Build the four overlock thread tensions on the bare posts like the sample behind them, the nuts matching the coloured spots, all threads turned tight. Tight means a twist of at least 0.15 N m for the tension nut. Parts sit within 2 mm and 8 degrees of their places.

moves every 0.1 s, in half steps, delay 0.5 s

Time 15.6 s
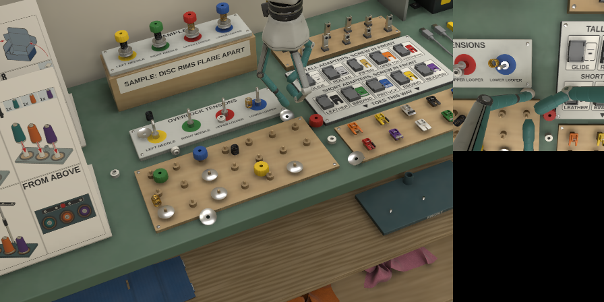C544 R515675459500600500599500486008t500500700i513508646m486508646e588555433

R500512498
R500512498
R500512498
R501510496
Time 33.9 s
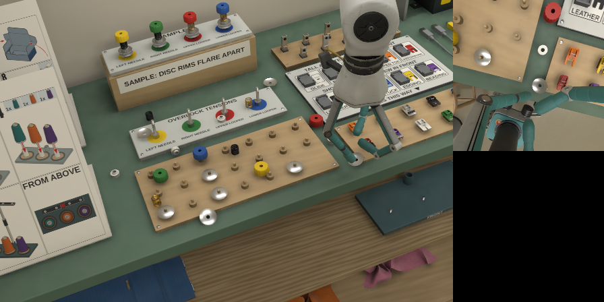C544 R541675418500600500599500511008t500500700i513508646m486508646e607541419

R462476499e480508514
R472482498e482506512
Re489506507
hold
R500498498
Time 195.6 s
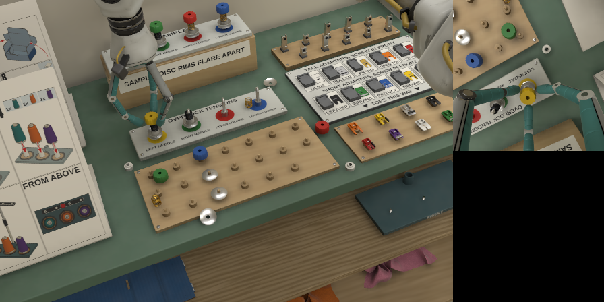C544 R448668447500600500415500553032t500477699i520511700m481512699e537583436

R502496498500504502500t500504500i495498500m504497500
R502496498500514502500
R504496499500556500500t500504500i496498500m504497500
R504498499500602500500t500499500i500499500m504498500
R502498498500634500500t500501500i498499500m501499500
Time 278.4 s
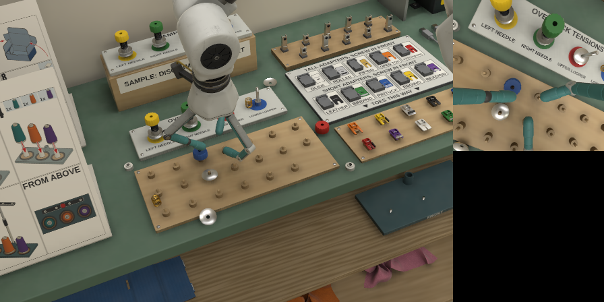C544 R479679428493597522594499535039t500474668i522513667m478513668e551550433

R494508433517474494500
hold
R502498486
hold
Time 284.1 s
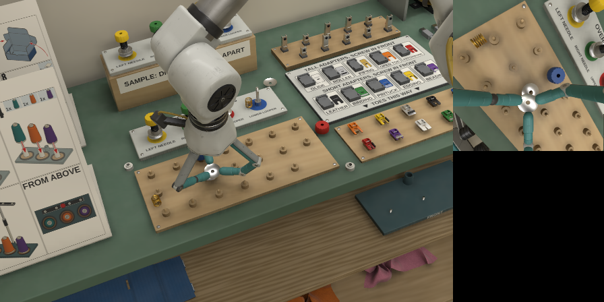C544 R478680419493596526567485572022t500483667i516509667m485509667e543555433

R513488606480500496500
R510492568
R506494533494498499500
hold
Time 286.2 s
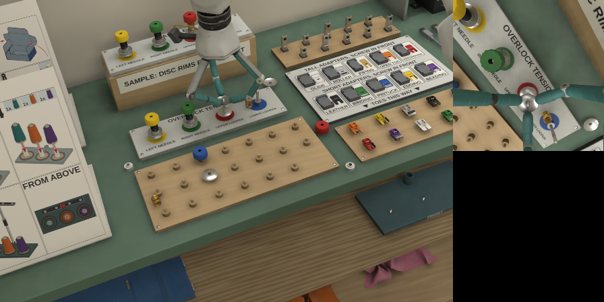C544 R483678461500600500569500573022t500483667i516509667m484508667e556556436

R504500497
R504502499
R502506498
R502510498
R502512498
R502510498
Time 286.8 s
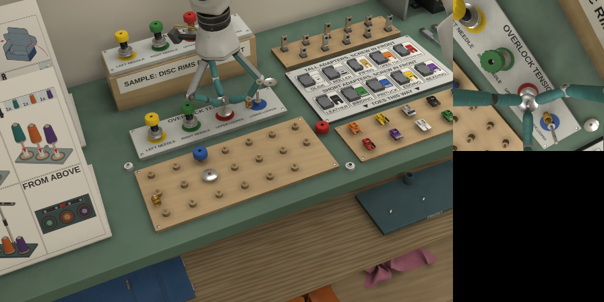C544 R483678461500600500569500573022t500483667i516509667m484508667e556556436

R502510498
R502510498
R502512498
R502512498
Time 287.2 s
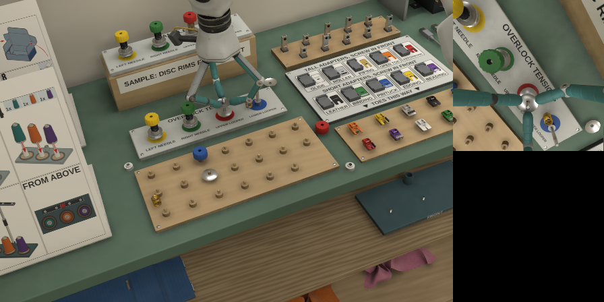C544 R483679461500600500569500573022t500483667i516509667m484508667e556557436

R502508498
R502504498
hold
hold
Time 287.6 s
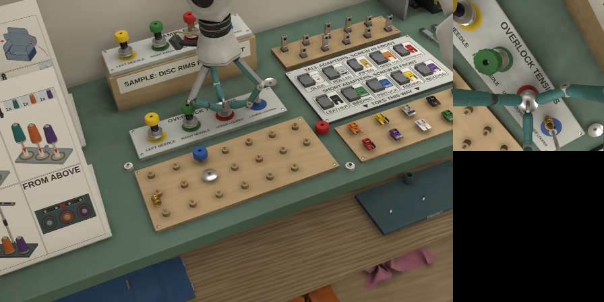C544 R483682461500600500569500573022t500483667i516509667m484508667e555558436

hold
Rt500501500i500499500m501500500
Rt500499500i501500500m499500500
Rt500498500i501501500m498501500
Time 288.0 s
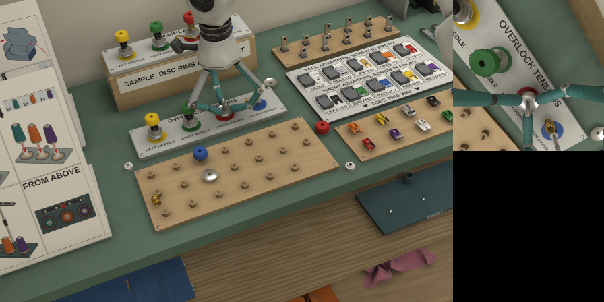C544 R483684461500600500569500573022t500483666i516509667m484508667e554559436

Rt500497500i502502500
Rt500497500i503502500m497502500
Rt500493501i505503500m495503500
Rm496503500
hold
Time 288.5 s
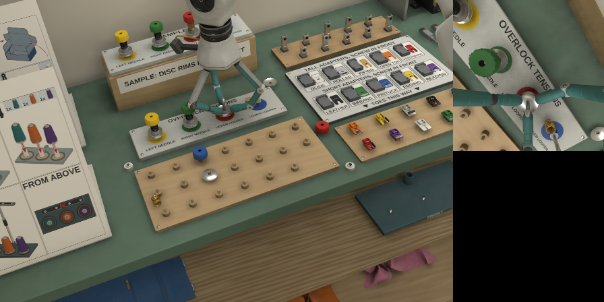C544 R483684461500600500569500573023t500483666i516509667m484508667e554559436

hold
R502494496
R502490498
R497480496
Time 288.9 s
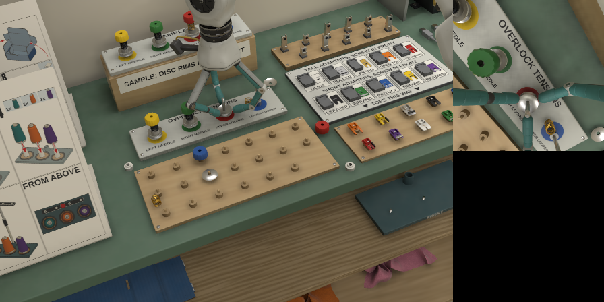C544 R483684461500600500569500573034t500477667i521512667m479511667e554559436

R482464484
R462448469
R439444454
R422448444
R413458437
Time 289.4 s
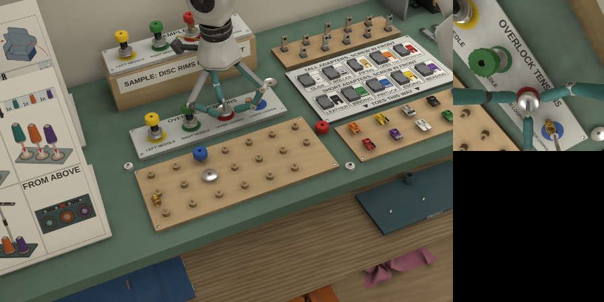C544 R483684461500600500569500573038t500475667i522513667m478512667e554559436

R411468436
R420478444500502500500
R435486454
R461492471
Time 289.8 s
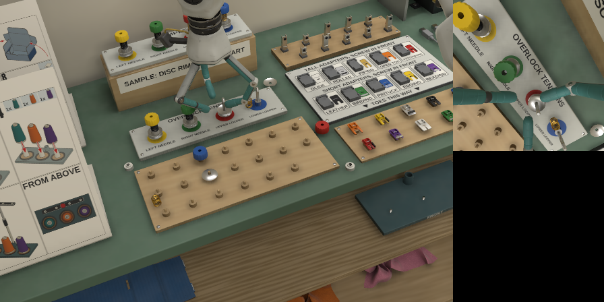C544 R478677457500600500569500573038t500475667i522513667m478512667e553558436

R484494484
hold
hold
hold
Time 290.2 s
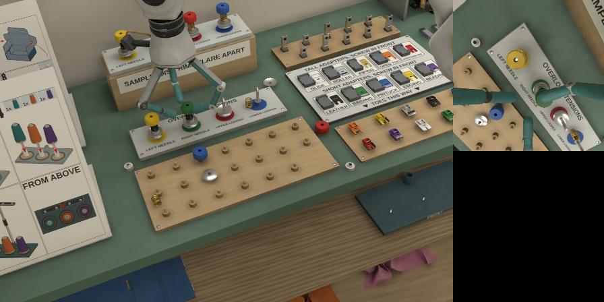C544 R462671446500600500569500573038t500475667i522513667m478512667e546564436

hold
Rt500496505i503502505m497502505
Rt500479520i517510520m484510520
Rt500454530i539522530m461523530
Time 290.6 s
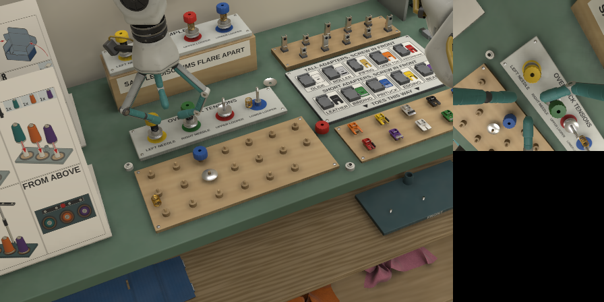C544 R457670443500600500569500572038t500475667i522513667m478512667e543568436

Rt500442523i548528524m452528524
Rt500461511i539522510m461523510
Rt500485502i521512501m479512501
Rt500492499
Rt500494499
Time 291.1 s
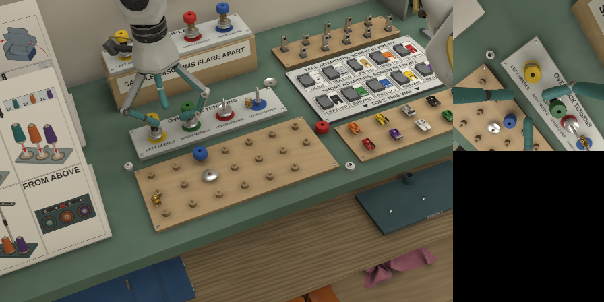C544 R457670443500600500569500572053t500466677i529517676m472516677e543568436

Rt500498499i499500500m501500500
R499492496500508500500t500508500i494497500m506497500
R493486493500518500500t500512500i490494500m510494500
R489480489500528500500t500512500i490494500m509494500
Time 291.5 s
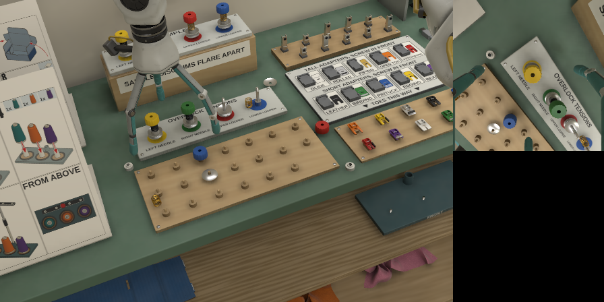C544 R457670443500600500569500572173t500409701i582547700m418547700e543568436

R487476488500534500500t500511500i490494500m509494500e494524501
R487476488500538500500t500511500i490494500m509495500
R486478486500540500500t500511500i490494500m509495500
R486484486500542500500t500511500i490494500m509495500
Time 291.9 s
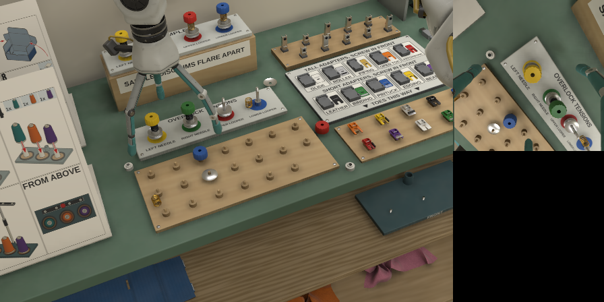C544 R457670443500600500570500572174t500408700i581547700m419547700e543568436

R484490484500544500500t500511500i490494500m509495500
R484492486502546500500t500511500i490494500m509495500
R482494484500548500500t500511500i490494500m509495500
R482498484500550500500t500511500i490494500m510495500
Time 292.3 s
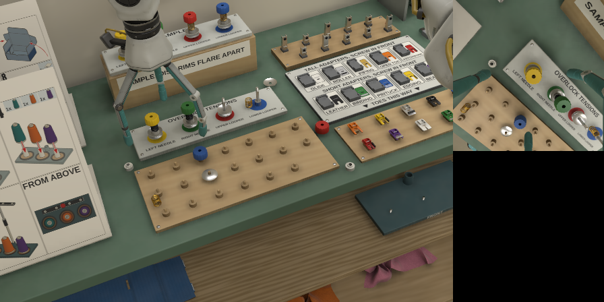C544 R455667441500600500582500558141t500424700i567539700m432539700e542570436

R482502484500550500500t500512500i490494500m510494500
R484506484500550500500t500512500i490494500m510494500
R484510484500548500500t500512500i490494500m510494500
R482510486502548500500t500512500i489494500m510494500
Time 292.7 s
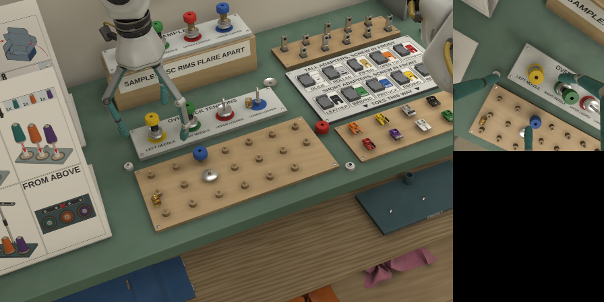C544 R452665439500600500594500535112t500439700i554531700m444532700e540574436

R482512486502548500500t500512500i489494500m510494500
R482514484502550500500t500513500i489494500m511494500
R482516484500550500500t500513500i489494500m511494500
R484516484500550500500t500506500i490494500m511494500
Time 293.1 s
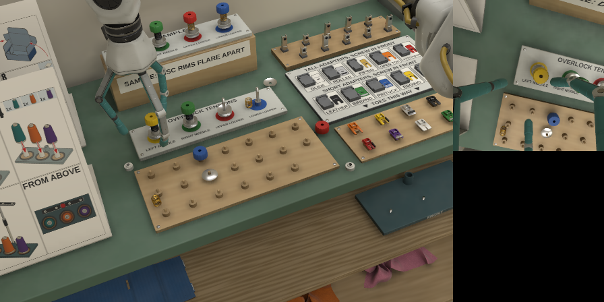C544 R448666437500600499600500506082t500455700i541523700m457525700e537581436

R484516484500548500500t500504500i495497500m510494500
R484516484500548500500t500502500i497498500m505497500
R484516484500546500500t500503499i497498499m503498499
R484514486502544500500t500501500i499499500
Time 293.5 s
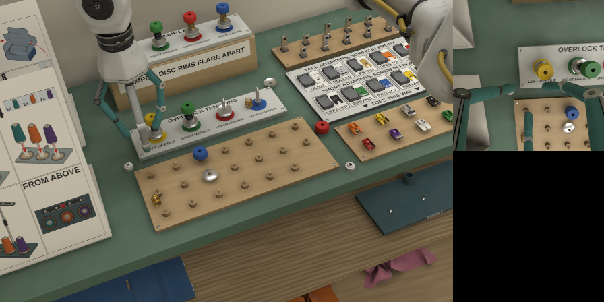C544 R444668434500600500597500477050t500472700i527515700m470518700e534589435

R484516486502542500500m501499500
R484516486502542500500
R486516486500542500500
R489512489500532502500
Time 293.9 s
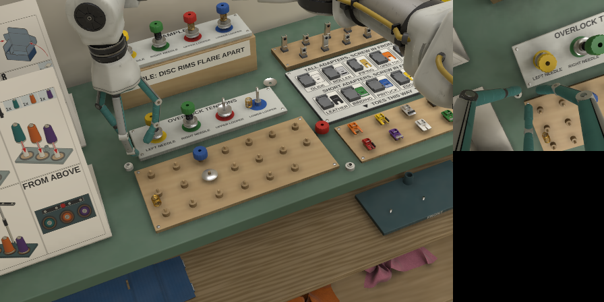C544 R441672432500600499586499450028t500480700i518510700m482511700e531596434

hold
R501500496500508500500
R502498496500502500500
hold
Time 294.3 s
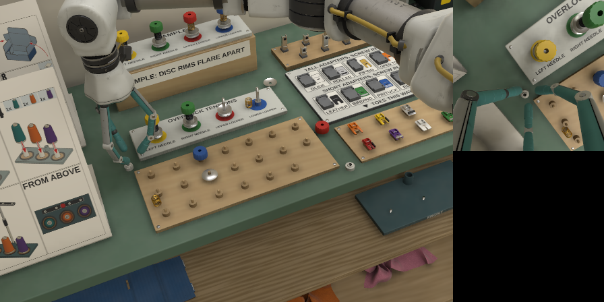C544 R438675430501600500571500429026t500481700i517509700m483510700e527601431

hold
hold
hold
hold
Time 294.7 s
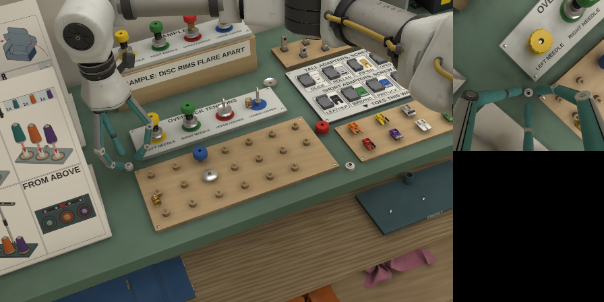C544 R436677428500600500560500420026t500481700i517509700m483510700e526603430

R502500498
R502504498
R502508498
R502510498
R502512498
R504512499
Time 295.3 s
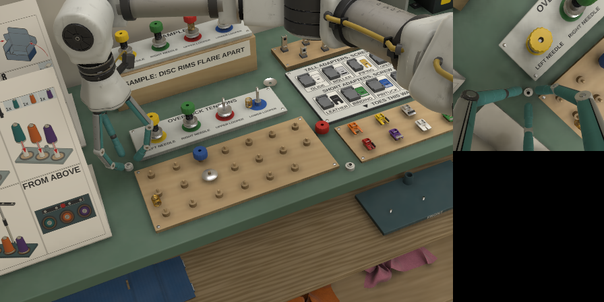C544 R436677428500600500560500420026t500481700i517509700m483510700e526603430

R504512499
R504510499
R502508498
hold
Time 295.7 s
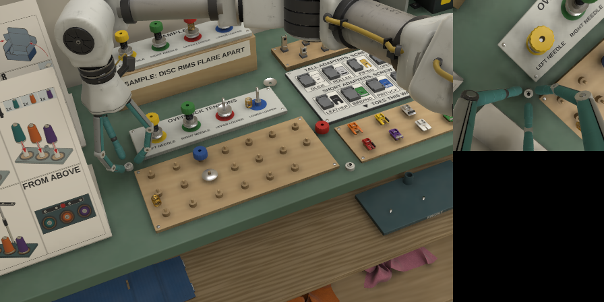C544 R436679428500600500560500420026t500481700i517509700m483510700e526604430

hold
Rt500503500i498499500m502499500
Rt500505500i495498500m505497500
Rt500505500
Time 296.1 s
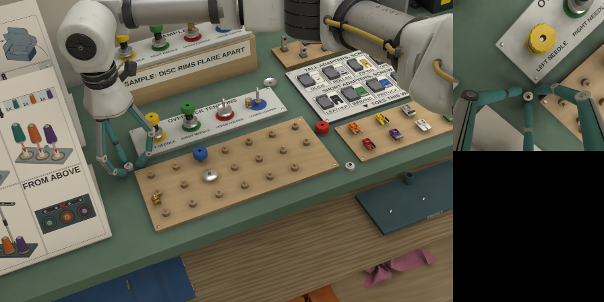C544 R436681428500600500560500420026t500481700i517509700m483510700e526604430

Rt500505500i496498500m504497500
Rt500505500i496497500m504498500
Rt500505500i496497500m504498500
Rt500502499i498499499m502499499
Rt500503498i496498498m504498498
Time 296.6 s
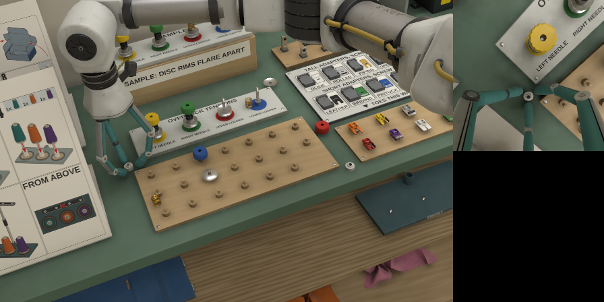C544 R436681428500600500560500420021t500483700i515509699m485509699e526605430

hold
R504496499
R506486501i497498499
R521462511
R539436525
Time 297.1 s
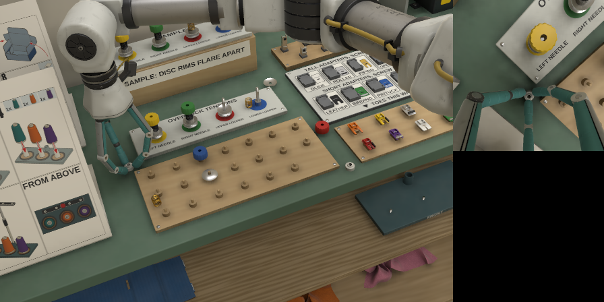C544 R436681428500600500560500420014t500488700i512507700m489507700e526605430

R565420543
R582420553
R593428558e568318521
R601442563e566324504
